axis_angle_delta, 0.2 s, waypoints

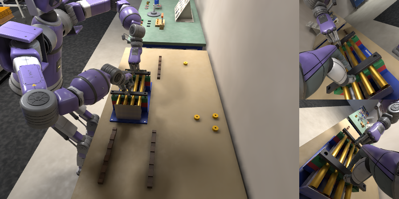R 424 -94 147, 26 4 -96, 2 100 5, 6, tips 15 31 124, 16 61 125, 7 45 63, -10 43 55. L 427 84 147, 3 0 -100, 4 100 0, 7, tips 17 -30 124, 17 -60 125, 7 -45 63, -10 -43 55. Base. Camera 592 -824 784, -6 73 -68, 100 8 0

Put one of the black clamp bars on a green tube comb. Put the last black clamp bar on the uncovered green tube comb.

right position: 0.0 0.0 -0.4; rotation: -0.55 -0.84 -0.01 0.6; gripper: 0.0; thumb: 0.2 1.6 -0.5; index: 0.2 -1.6 -0.5; middle: 0.0 0.0 0.1; ring: 0.0 -0.1 0.1
left position: 0.0 0.0 -0.4; gripper: 0.0; thumb: 0.1 -1.7 -0.5; index: 0.2 1.6 -0.6; middle: 0.0 0.0 0.1; ring: 0.0 0.1 0.1
base: 0.0 0.0 0.0
